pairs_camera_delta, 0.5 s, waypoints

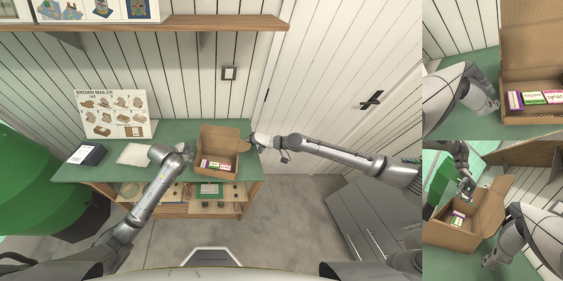R 178 44 748, -44 44 78, -78 -63 -8, 57, tips 10 1 134, 16 101 135, 7 47 80, -11 43 71. L -97 91 750, 42 60 68, 10 71 -69, 6, tips 16 -35 133, 17 -68 134, 7 -47 79, -11 -43 71. Base. Head 0 48. Camera 695, 0 -67 -74

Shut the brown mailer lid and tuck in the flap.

R: position x=-50 y=-7 z=-7 rotation rx=+1.9 ry=+3.2 rz=+4.9 grip=-1 thumb thumb_x=+0 thumb_y=+0 thumb_z=+0 index index_x=+1 index_y=+0 index_z=+0 middle middle_x=+0 middle_y=+0 middle_z=+0 ring ring_x=+0 ring_y=+0 ring_z=-1 | L: position x=-1 y=+0 z=+1 rotation rx=+0.2 ry=+0.3 rz=+0.3 grip=+12 thumb thumb_x=-2 thumb_y=+11 thumb_z=+2 index index_x=-1 index_y=-3 index_z=+0 middle middle_x=+0 middle_y=-1 middle_z=+1 ring ring_x=+0 ring_y=+0 ring_z=+1 | base forward=+0 left=+0 turn_left=+0.0
